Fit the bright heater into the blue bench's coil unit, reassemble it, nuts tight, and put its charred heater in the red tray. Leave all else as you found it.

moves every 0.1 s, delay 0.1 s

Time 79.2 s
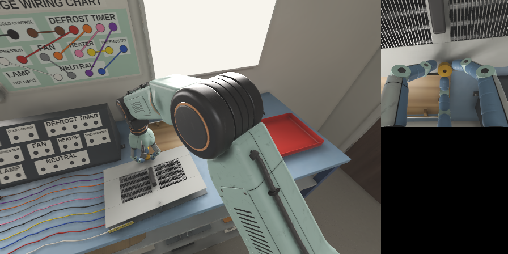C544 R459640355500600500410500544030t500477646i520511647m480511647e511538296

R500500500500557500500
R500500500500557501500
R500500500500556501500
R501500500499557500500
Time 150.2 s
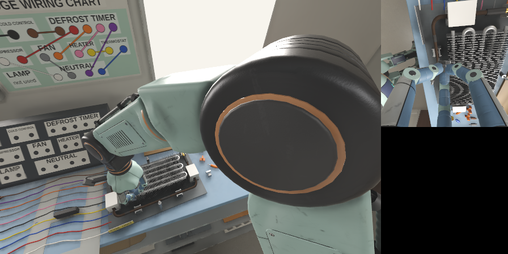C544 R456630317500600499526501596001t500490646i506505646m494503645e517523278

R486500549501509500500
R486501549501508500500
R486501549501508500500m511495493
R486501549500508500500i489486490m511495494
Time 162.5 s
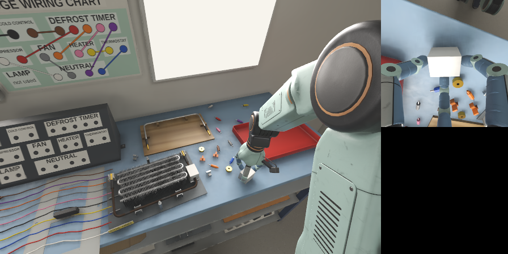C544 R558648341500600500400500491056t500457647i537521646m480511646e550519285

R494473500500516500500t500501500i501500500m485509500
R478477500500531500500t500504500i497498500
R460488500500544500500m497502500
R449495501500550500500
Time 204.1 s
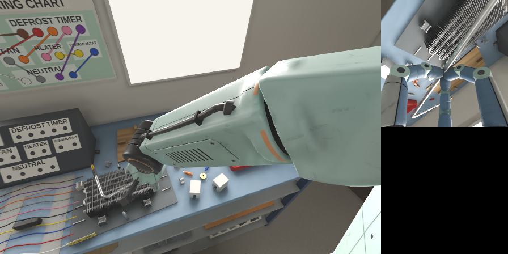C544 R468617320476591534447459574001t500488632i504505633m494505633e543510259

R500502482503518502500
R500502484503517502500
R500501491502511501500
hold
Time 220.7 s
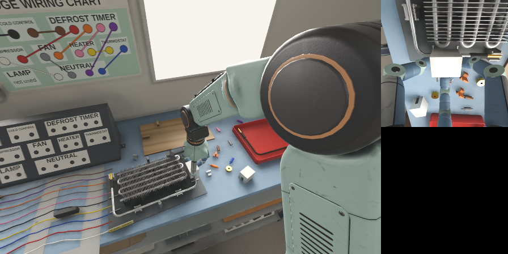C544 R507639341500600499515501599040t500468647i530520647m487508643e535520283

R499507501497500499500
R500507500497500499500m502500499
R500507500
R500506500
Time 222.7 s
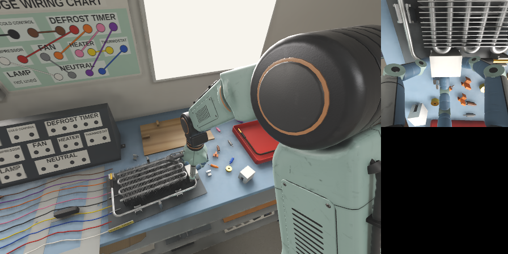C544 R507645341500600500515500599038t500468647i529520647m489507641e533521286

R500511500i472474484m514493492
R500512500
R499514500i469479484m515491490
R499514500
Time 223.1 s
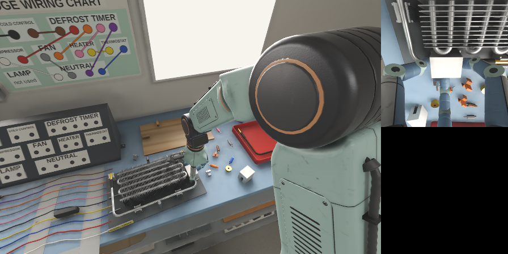C544 R507646342499600500515500599037t500469646i529521646m489507641e533522287

R499512500
R498506500
R498500500
R498498500
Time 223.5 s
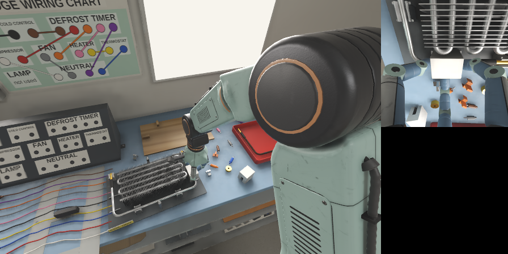C544 R507647341499600500515501599037t500470646i527523646m488508641e533522286

R498496500
hold
hold
Rt500518493i477482490m513492492
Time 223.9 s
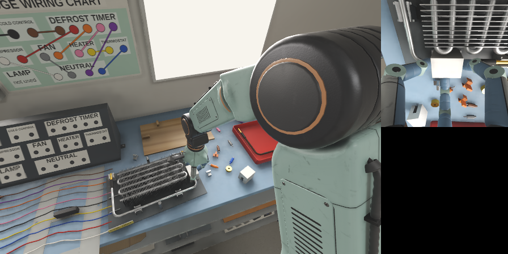C544 R508646341500600499515501599038t500470646i527523646m488508642e533521286

R498498500t500506498i492493498m505497498
Rt500499500i501500500m499500500
R499495501500500500500t500497500i502501500m497501500
R503485501500493500500t500495500i504502500m496502500
R510477500500484500500t500485499i514504499m477513502
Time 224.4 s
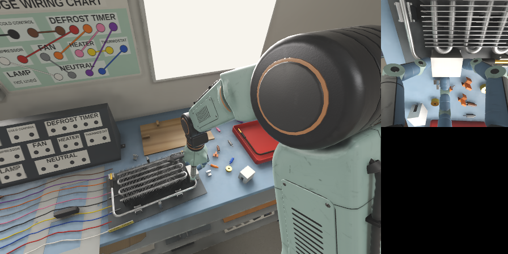C544 R508643341500600500511500599045t500466646i530525647m485510643e535520284

R527482500500470500500t500487500i513502500m477513503
R544493501500457500500t500492500i507498500
R552500502501450500500i500496500m491504501
R554501501501448499500t500501500
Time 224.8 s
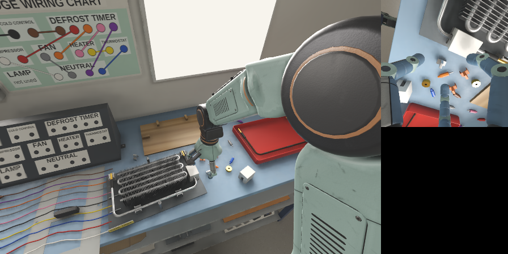C544 R524639341499600500455499589075t500454646i541524647m463522646e541517279

R554500501500448499500
R554500501500448499500
R552501501500451499500
R547501501501454498500
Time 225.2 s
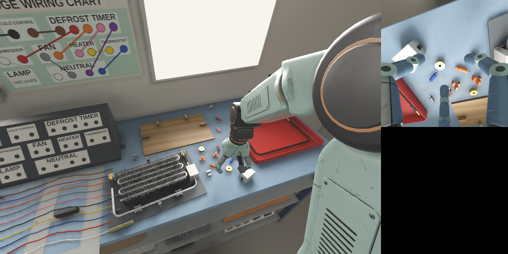C544 R547639341499600500406499534074t500455646i539523647m462522646e546516278

R535505501501461498500
R523508501500470499500
R512507501500483499500
R504503500500494499500
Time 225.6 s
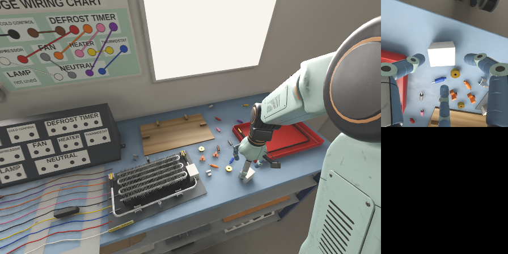C544 R558641341499600500400499490074t500455646i539523647m462522646e549517280

hold
R499500500
hold
hold
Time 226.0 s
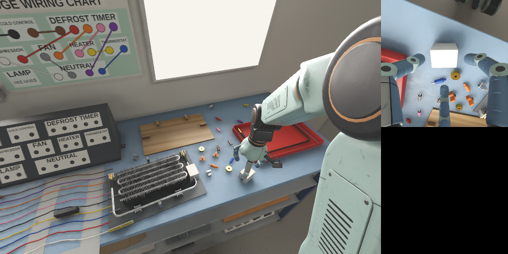C544 R558641341500600500401500489074t500455646i539523647m462522646e549517280

R502506499t500512500i490494500m510494500
R503512498500499500500
R502514498t500512500i490494500m510494500
R501512499t500512500i489494500m510495500
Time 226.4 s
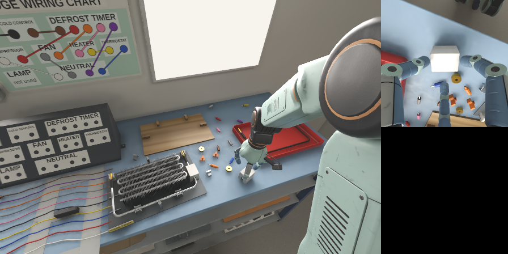C544 R559645340500600500401500489053t500466646i531518647m470517646e549518283

R500508500t500499500i500499500m510495500
R500506500m510495500
R500503500m510494500
Rt500507499i494495498m501499499
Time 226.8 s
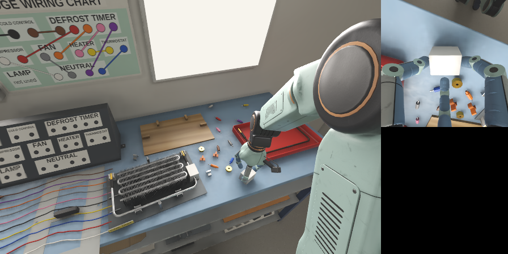C544 R559648340500600500401500489047t500464647i532519647m482511646e550519284

Rt500513498i488493497m504497497
Rt500516495i483490494m507496494
Ri483488494m508495495
Rt500513496i486485494
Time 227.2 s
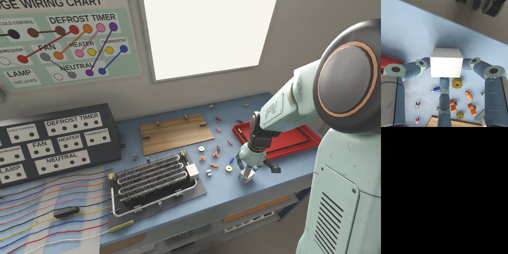C544 R559648340500600500401500489038t500469646i527523646m487507642e550519284

Ri487483494m502499499
Ri488482495
hold
hold
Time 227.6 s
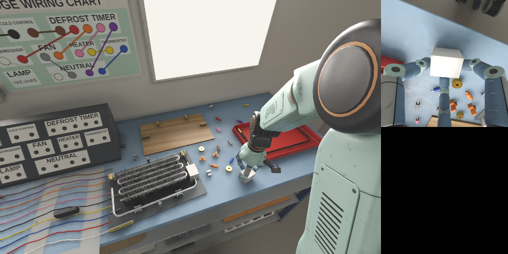C544 R559648340500600500401500489038t500468647i527522646m488507642e550519284

Ri489482495m502500500
hold
hold
hold
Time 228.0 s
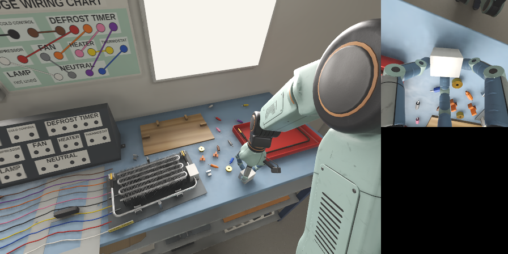C544 R559648340500600500401500489038t500468647i528521647m488508642e550519284

Ri489481494
hold
hold
R500497500
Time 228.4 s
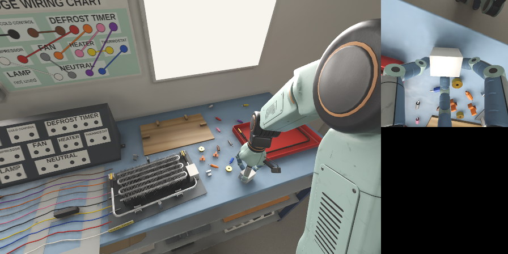C544 R559648340500600500401500489038t500468647i529520647m488508642e550519284

R500492500
R500481500500497500500
R497471500500494500500m500499499
R485468497500489500500
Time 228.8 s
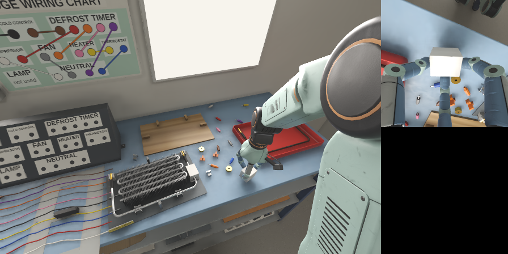C544 R558640340500600500401500484038t500467647i529520647m488507642e549516279

R471473493500485500500
R458483489500484500500
R451494488500485500500i488481494m500500501
R448500487500486501500
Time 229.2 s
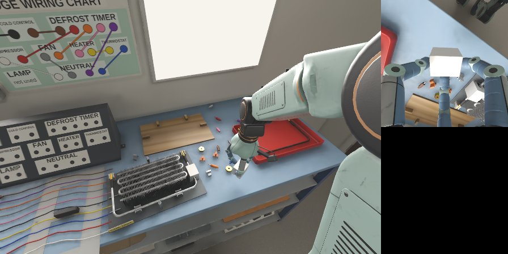C544 R539632336501600500408501460039t500467647i529520647m488507642e546513270

R448501488499486501500
R448500487499486501500t500514495i488482494m503499498
R447500487500485501500
R448500487500486501500
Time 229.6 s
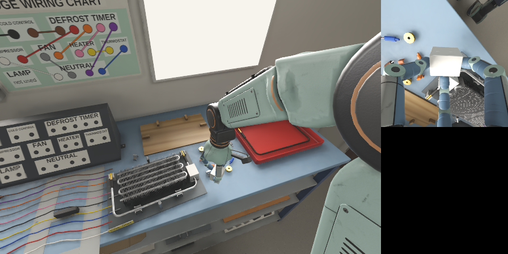C544 R519632332501600500417501444038t500467647i529520647m489507642e542513269

R448501488500486501500m499500500
R447501488499486501500
R446500487499485501500
R446500487500486501500m501499499
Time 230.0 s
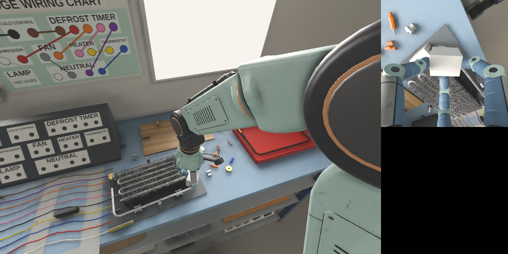C544 R497632327501600500431500427039t500467647i529520647m488507642e536515272

R447501487500486501500
R448501488500486501500
R448500488500486501500
R448500487499486501500m500501500
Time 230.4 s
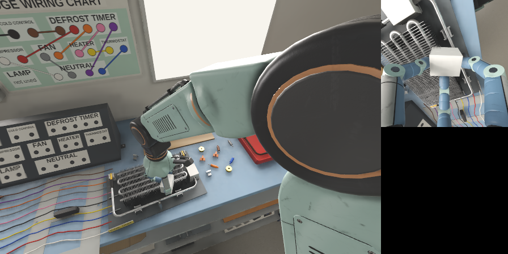C544 R474632322501600500448501414038t500467647i529520647m489506641e527518275

R448501487499486501500
R448501488500486501500m501499500
R449500488500486501500
R448500487500485501500
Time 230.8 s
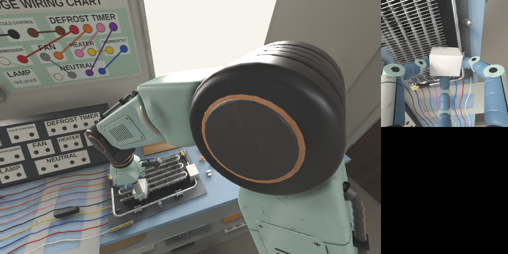C544 R451632317501600500468500405038t500467647i529520647m489506641e514524278

R450501487500486501500m500501500
R456506489500487501500
R465511492500488501500
R481516496500491500500i487483494m501499499
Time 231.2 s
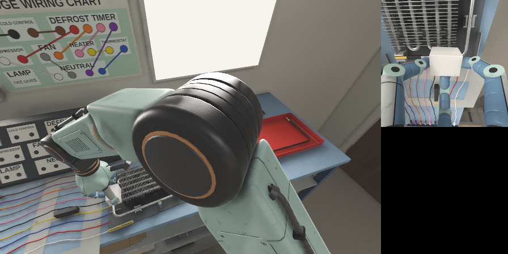C544 R432635313500600500487500401038t500467647i530520647m489507641e502532279

R494517499500495500500
R500511500
R501504500500500501500i488482494m500500501
hold
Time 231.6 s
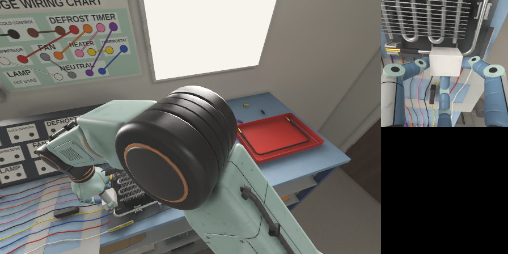C544 R431640312500600500492500400038t500467647i529520647m489507641e499534279

R500499500
Ri487483494m501499499
R501500501501501500500
R503501503501502501500
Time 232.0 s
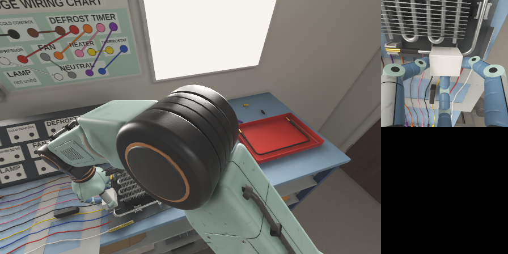C544 R431639312500600501491501400038t500467647i529520647m489506641e499534279

R503502502502501501500i488482494m500501500
R502505500503500501500
R500507499503500501500
R500507499502500501500i487483494m501499499
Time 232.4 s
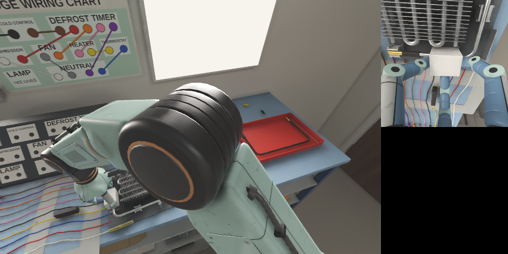C544 R432641313498600504490504401038t500467647i530520647m489507641e500533279

R500507500
R500507501501500500500
R500506501i488482494m500500501
R500504499
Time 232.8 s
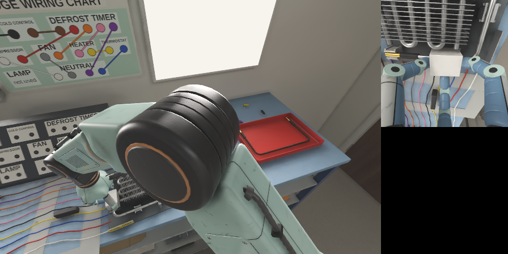C544 R432644313498600505490505401038t500467647i529520647m489507641e499534279

R501502497
R501501496i488483494m501499499
R501501498498500500500
R500501501497500499500
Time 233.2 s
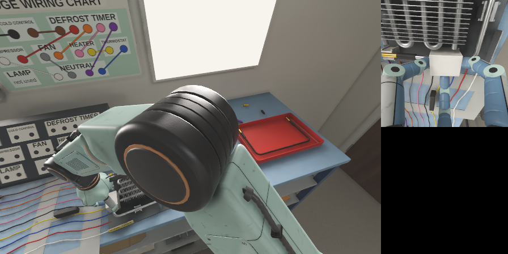C544 R432645312498600505490504401038t500467647i530519647m489506641e499534279

R500501502496500498500
R499501502496500498500m499500500
hold
Rm501499499
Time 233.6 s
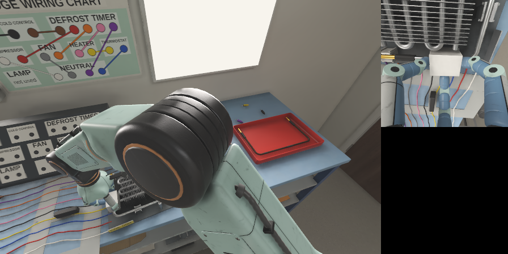C544 R432645313500600500490500400038t500467647i530519647m489506641e498536280

hold
hold
R500502501t500521492i480479490m508496496
R500505501t500527489i473475485m513492492
R500508501
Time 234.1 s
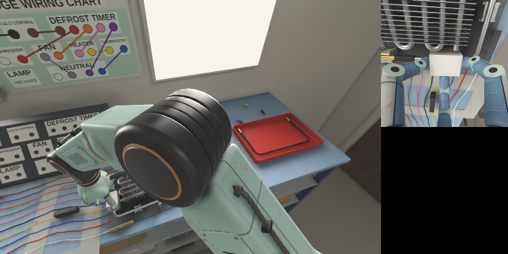C544 R431646313500600500490500400036t500468646i529519647m491505640e497537281

R500510500i473474484
R500512500
R501513500
Ri470480486m513493492
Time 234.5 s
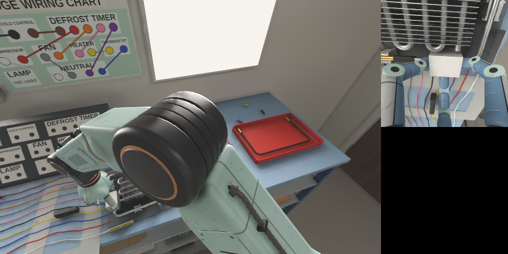C544 R431647313500600500490500400036t500468646i528520645m490505640e496537281

hold
R501506500
R501500499
R501497499
R501496499
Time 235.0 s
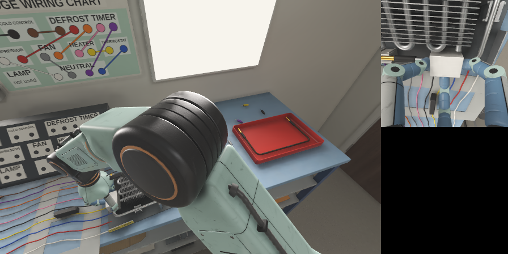C544 R431647313501600500491500400036t500468646i527521646m490506641e497537281

R501496499
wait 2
R501497499t500513496i485488494m507496496
R501498499t500501500i499500500m501500500
Rt500498500i502501500m498501500
R501496500t500496500i503502500m497502500
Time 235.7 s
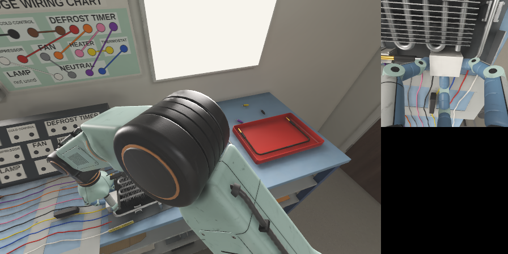C544 R431646313500600500491500400038t500466647i528522647m489506642e497537281

R501491500t500491499i509503499m484510502
R501485500t500488500i511503500m475515504
R500483500t500493500i507500500m479512504
R500484500t500499500i502498500
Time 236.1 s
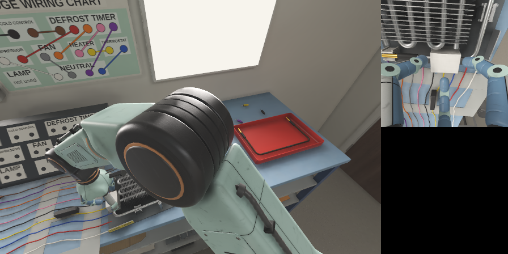C544 R432642313500600500490500400065t500456647i537525646m472516645e499535280

R500490500i499497500m495503501
Ri499498500
hold
R500500500m499501500
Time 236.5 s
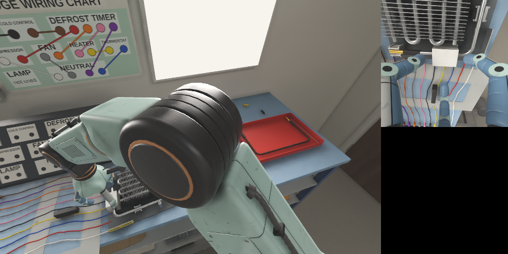C544 R431638313500600500490500400070t500457646i537522647m464521646e500534279

R500500502500504500500t500506500i495497500m505497500
R503500512500522500500t500512500i490494500m510494500
R505500524500543500500t500512500i490494500m510494500
R507500530500554500500t500512500i490494500m510494500
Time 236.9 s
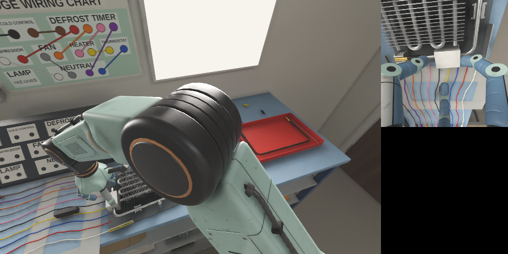C544 R433638318500600500459500409051t500467647i530517647m471517646e500535282

R507500531500556500500t500512500i490494500m510494500
R506500530500555500500t500508500m507496500
R506500530499556500500t500506498i492495497m508495497
R506500531500556500500t500503500i496498500m503498500
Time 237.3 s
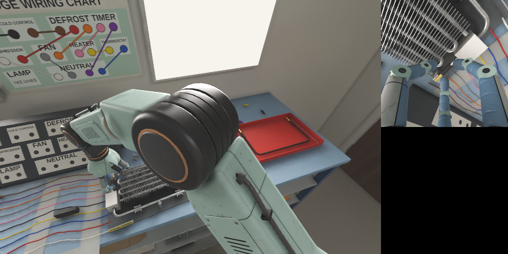C544 R436638331500600500405500470029t500478646i520512646m481511646e501538287

R507500531500556500500t500506498i492495497m508496497
R507501530500556500500t500514494i484490491m516491491
R507500531500557500500t500503499i496498499m503498499
R506500530500556500500t500507497i491495496m508495496
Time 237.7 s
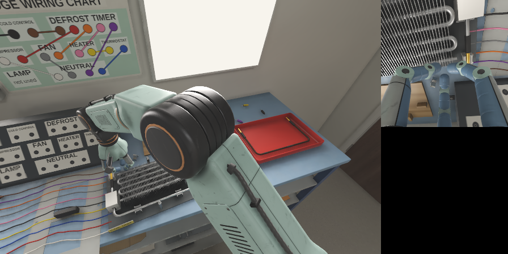C544 R439638346500600500420500560006t500487643i509505642m491505641e501543293

R506500530500556500500t500492504i509506506m490506506
R507501530500556500500m492505505
R506501530500556500500
R506503528500556500500
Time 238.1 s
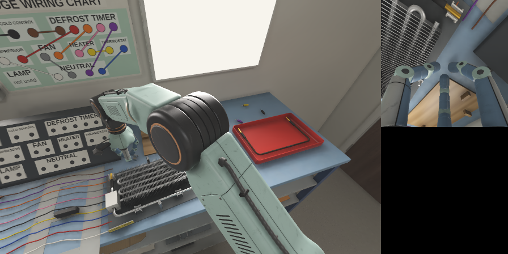C544 R442638358500600499481501598021t500481646i515509646m484509646e501549299

R505507524500555500500
R503514515501552500500i501500500
R501519506501546500500
R500513501500527500500
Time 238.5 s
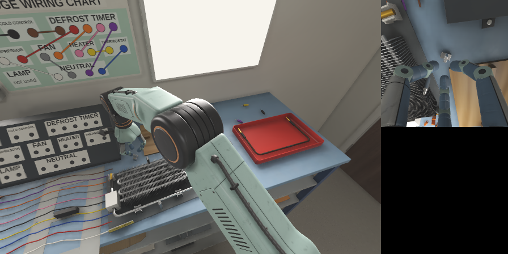C544 R444644364500600500554500584023t500480646i517510647m483510647e500555303

R500504500500510500500
hold
hold
R499506499500501500500t500504500i496498500m504497500
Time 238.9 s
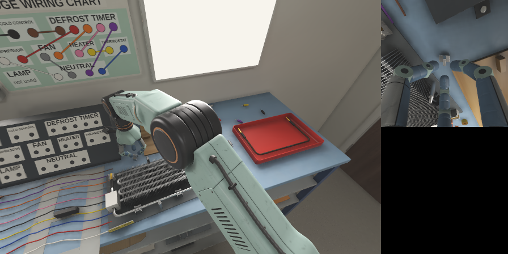C544 R444645364500600500561500579023t500480646i517510647m483510647e500555304

R498512499500502500500
R498513500t500504500i496497500m505497500
R499511500t500504500i496497500m505497500
R500506500t500504500i496497500m505498500
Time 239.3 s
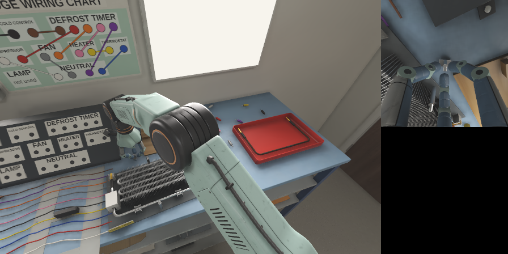C544 R443650364500600500563500578013t500485646i513507647m488507647e499558304

R500503500t500504500i495498500m505497500
Rt500504501i495498500m505497500
Rt500504501i495497500m505497500
Rt500503498i496497497m505498497
